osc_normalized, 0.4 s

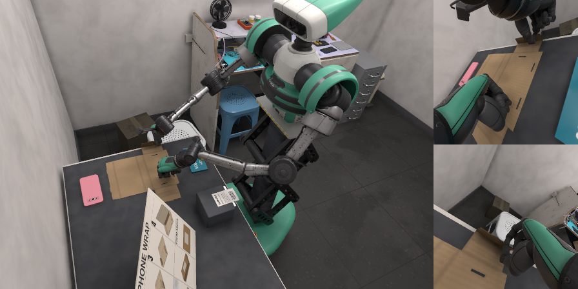R 524 -200 10, 0 1 -100, -3 -100 -1, 0, tips 17 39 104, 20 53 106, 6 44 64, -10 41 57, -22 41 52. L 532 10 15, 0 -2 -100, -77 64 -1, 0, tips 21 -44 80, 17 -47 124, 6 -44 75, -10 -40 66, -22 -39 60. Base. Camera 747 802 995, -34 -64 -69, -91 40 9

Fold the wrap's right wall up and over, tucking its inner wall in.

[0.014, 0.047, 0.113, -0.070, -0.230, -0.007, 1.00, 0.000, 0.000, 0.000, 0.000, -0.006, -0.005, 0.000, 0.006, -0.007, 0.001, 0.015, -0.011, 0.000, 0.000, 0.000, 0.000, 0.000, 0.000, 0.000, 0.000, 0.000, 1.00, 0.000, 0.000, 0.000, -0.006, -0.014, 0.006, 0.000, 0.000, 0.000, 0.000, 0.000, 0.000, 0.000, 0.000, 0.000, 0.000, 0.000, 0.000]
